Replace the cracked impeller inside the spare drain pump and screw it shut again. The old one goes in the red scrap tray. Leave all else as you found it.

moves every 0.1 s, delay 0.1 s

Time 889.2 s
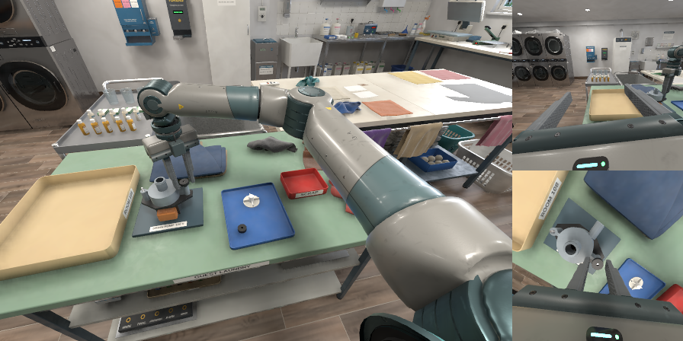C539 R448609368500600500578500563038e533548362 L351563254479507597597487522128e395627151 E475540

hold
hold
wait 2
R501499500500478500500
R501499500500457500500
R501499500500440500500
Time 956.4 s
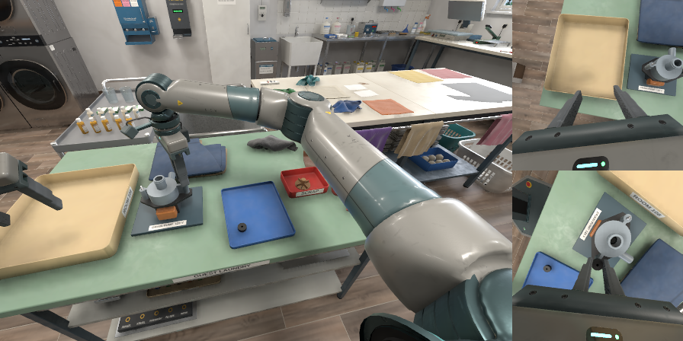C539 R448606368500600500459500591025e532551362 L384587322481591536588500548077e345553238 E475540

R502501500500572500500
R502501500500572500500
R502501500500572500500
R502501500500571500500
R502501500500571500500
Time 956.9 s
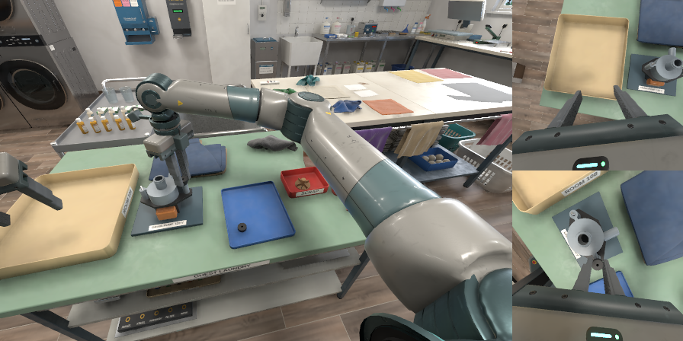C539 R448606368500600500555500583025e532551362 L384587322481591536588500548077e345553238 E475540

R502501499500571500500e498499500 Le500501502
R502501499500572500500
R502501499499572500500
R502501499499572500500
R502501499499571500500
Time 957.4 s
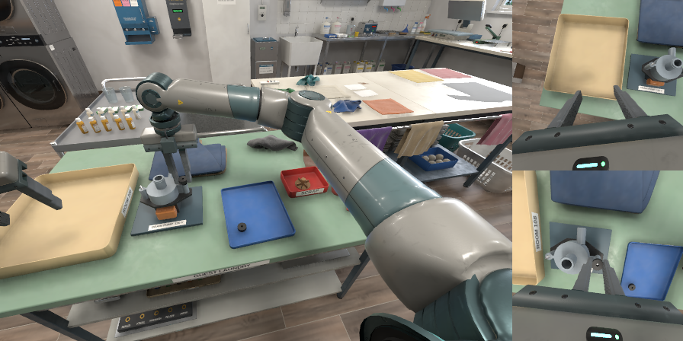C540 R448606368500600500600500497025e533550362 L384586322481591536588500548077e345552238 E475540

R502501499500571500500
R502501498500572500500
R502501498499572500500
R502501498499568500500
R501501498499549500500
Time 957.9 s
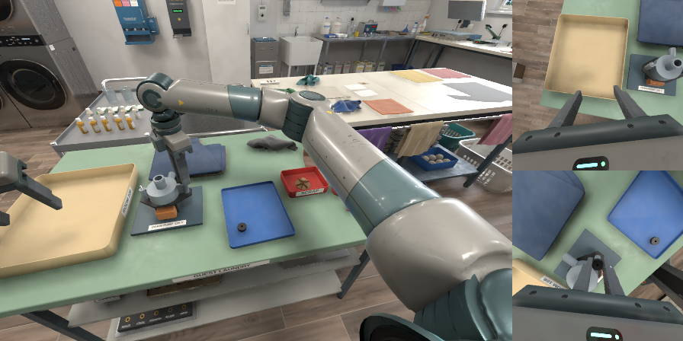C540 R449606368500600500551500414025e533550362 L384586322481591536588500548077e345552238 E475540

R501501499
R501501499499511500500
hold
hold
hold
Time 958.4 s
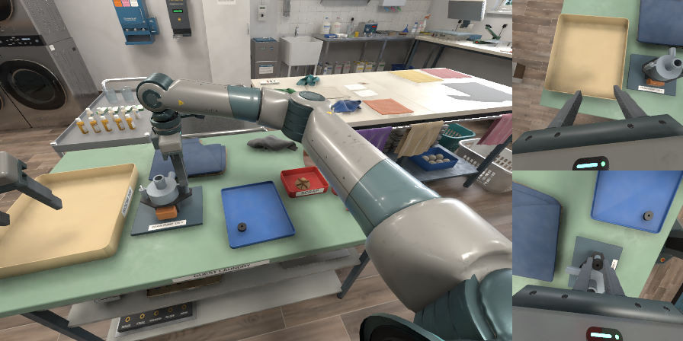C539 R449606368500600500529500404025e533551362 L384586322480591536588500548077e345552238 E475540

hold
R501501499500477500511
R501500499500454500500
R501500499500435500500
R501498499500429500500
R502498499500427500500
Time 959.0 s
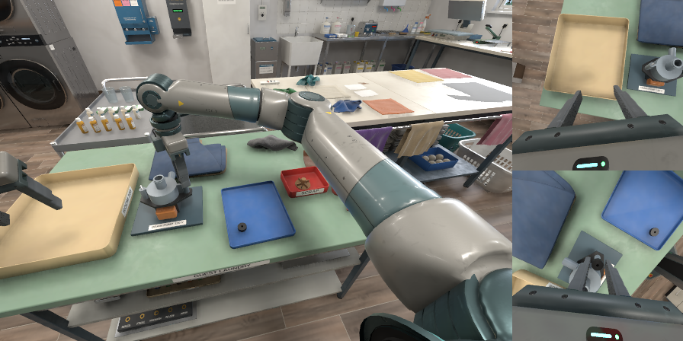C540 R449607368500600500571500429036e533551362 L384586322481591536588500548077e345552238 E475540

R502498500500427500500
R501499500500427500500
R501499500500427500500
R501499499500427500500
R501499499500427500500
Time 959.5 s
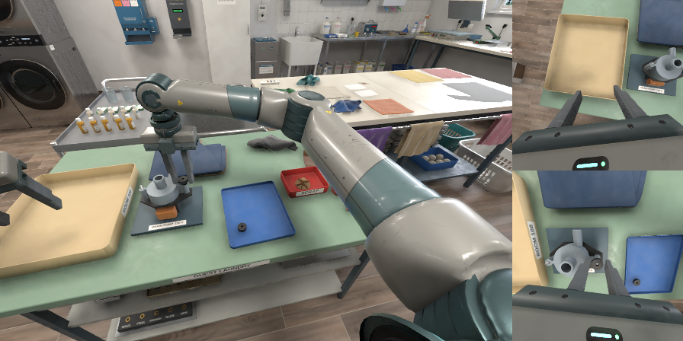C540 R449606368501600500597499524036e533550362 L384586322481591536588500548077e345552238 E475540

R501499499500427501500
R501499499500427501500
R502499500500427500500
R501499500500427500500
R501499500500427500500
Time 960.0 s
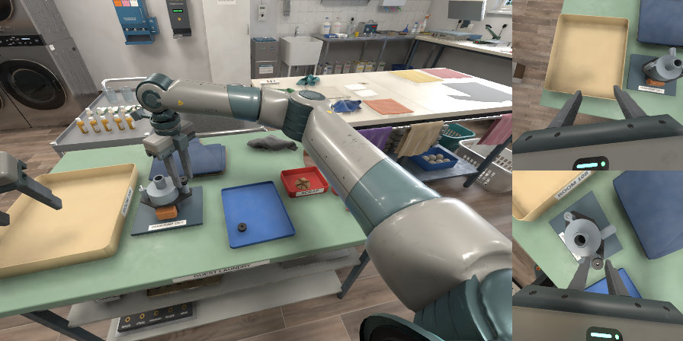C540 R449606368500600500529500596036e533550362 L384586322481591536588500548077e345552238 E475540

R501499499500427500500
R501499499500427500500
R501499499500427500500
R501499499500426500500
R501499499500426500500
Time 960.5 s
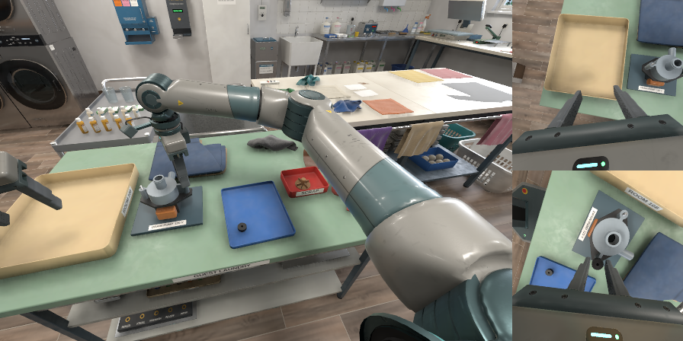C540 R448606368500600500432500574036e533550362 L384586322481591536588500548077e345552238 E475540

R502499499500427500500
R502498500500427500500
R502498500500427500500
R501499500500427500500
R501499499500427500500
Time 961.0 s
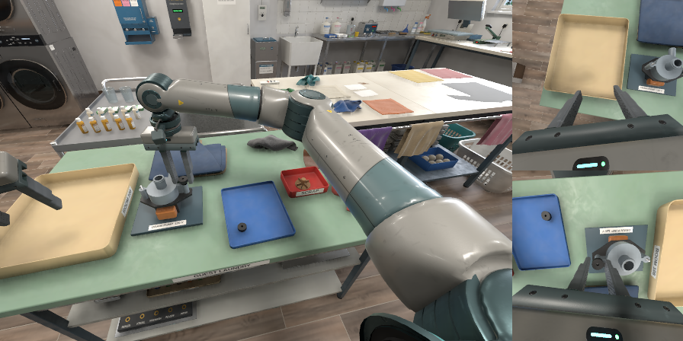C540 R448606368500600500402500479036e533550362 L384586322481591536588500548077e345552238 E475540

R501499499500427500500
R501499499500427500500
R501499499500434500464
R501499499500473500500
R501499499500517500500
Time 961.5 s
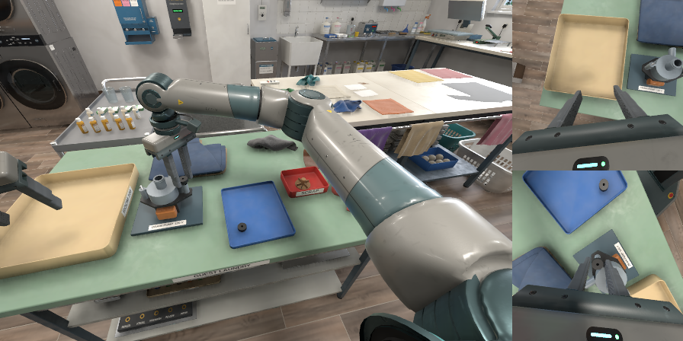C540 R448606368500600500463500407024e533550362 L384586322481591536588500548077e345552238 E475540

R501499499500552500500
R501499499500567500500
R501499499500572500500
R501499499500573500500
R501499499500573500500
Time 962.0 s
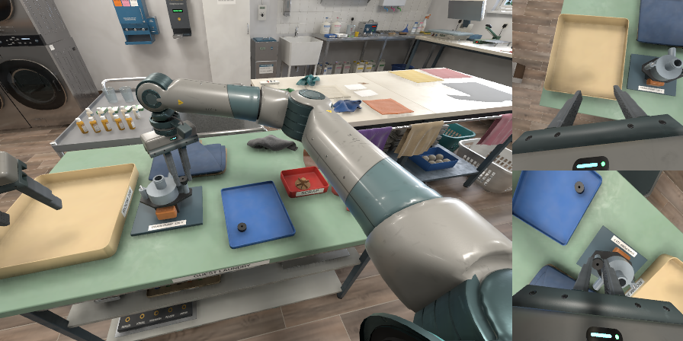C540 R448606368500600500411500454024e533550362 L384586322481591536588500548077e345552238 E475540

R501499499500573500500
R501499499500573500500
R501499499500574500500
R501499499500574500500
R501499499500574500500
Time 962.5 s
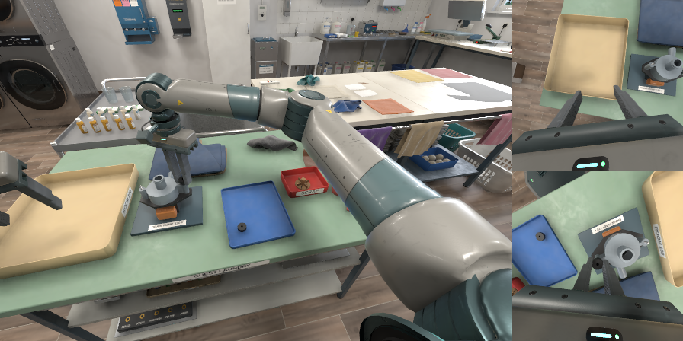C540 R448606368500600500415500553024e533550362 L384586322480591536588500548077e345552238 E475540

R501499499500574500500
R501499499500574500500
R501499499500573500500
R501499500500573500500
R501499500500573500500
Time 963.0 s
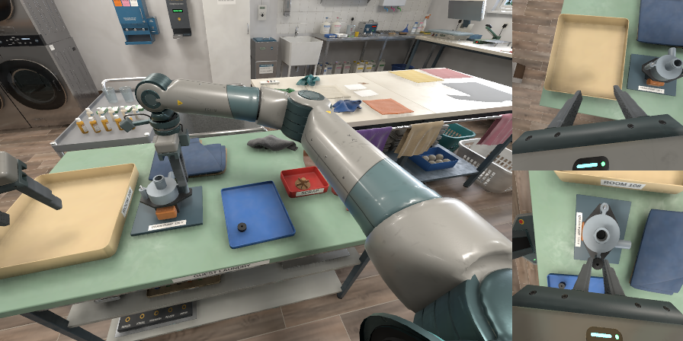C540 R448606368500600500503500600024e532550362 L384586322480591536588500548077e345552238 E475540

R501499500500574500500
R501499500501574500500
R501499500501574500500
R501499500501574500500
R501499500501573500500
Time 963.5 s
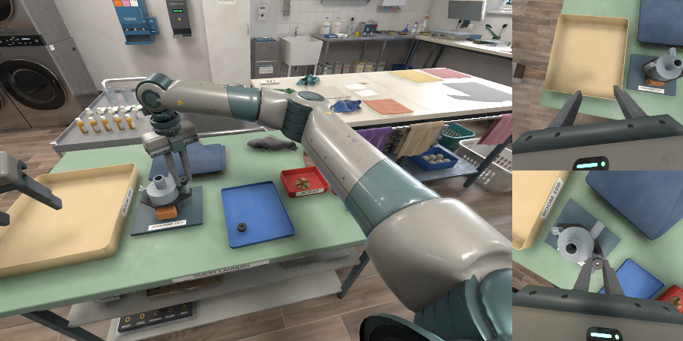C540 R448606368500600500588500548024e532551362 L384586322480591536588500548077e345552238 E475540

R501499500500573500500
R501499500500573500500
R501499500500574500500
R501500500500574499500
R501500500500574499500
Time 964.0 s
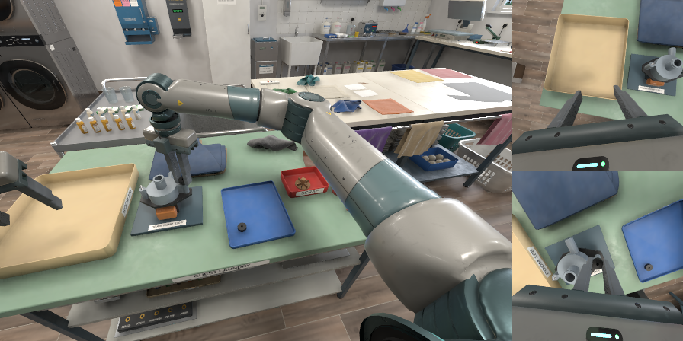C539 R448606368500600500586500449024e532551362 L384586322481591536588500548077e345552238 E475540

R501500500500570500500
R501500500500551500500
hold
R501499500500511500500
hold
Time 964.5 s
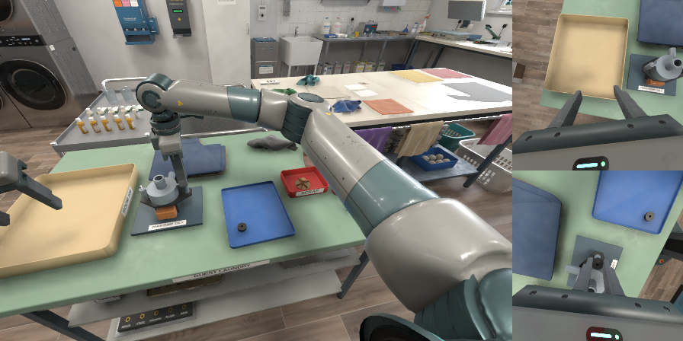C539 R448607368500600500528500404024e532551362 L384586322481591536588500548077e345552238 E475540

hold
hold
R501499500500477500511
R501499500500453500500
R502499499500435500500
